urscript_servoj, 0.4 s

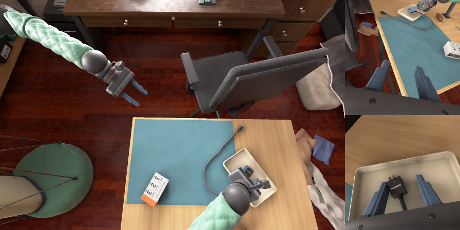R joints -45 93 24 73 -87 24 7, 713 -1011 782, 68 -24 -69, -34 -94 0, 52. L joints 79 -1 -86 88 -107 36 6, 684 -479 905, 9 -84 -53, -99 -10 0, 48. Torso joints 548. Camera 495 -778 1536, 30 22 -93, 58 -81 0
servoj([-0.7881, 1.6217, 0.4127, 1.2744, -1.5183, 0.4130, 0.1252]) # right
rq_move(135) # right
servoj([1.3751, -0.0091, -1.4942, 1.5360, -1.8695, 0.6219, 0.1099]) # left
rq_move(144) # left
set_torso([0.548])

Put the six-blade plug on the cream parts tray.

servoj([-0.7509, 1.5966, 0.4243, 1.2888, -1.5655, 0.4528, 0.1373]) # right
servoj([1.3756, -0.0084, -1.4940, 1.5377, -1.8710, 0.6220, 0.1115]) # left
